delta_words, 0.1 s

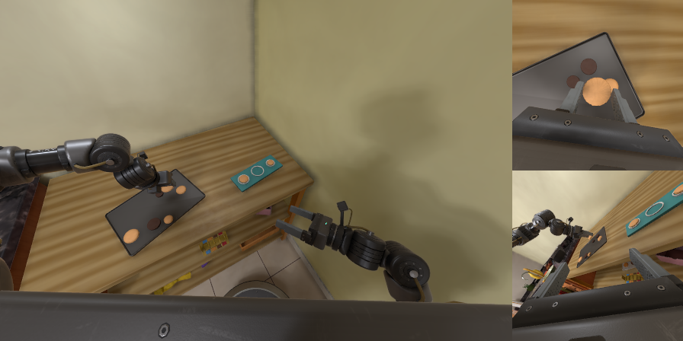R 97 491 224, -85 17 50, 50 57 65, 110. L -365 570 394, -8 90 42, 98 0 18, 50. Base. Camera 647, 0 77 64, 100 0 0

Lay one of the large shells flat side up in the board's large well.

R right 0 L right 56 away 18 cw 4 close 1 B500500500
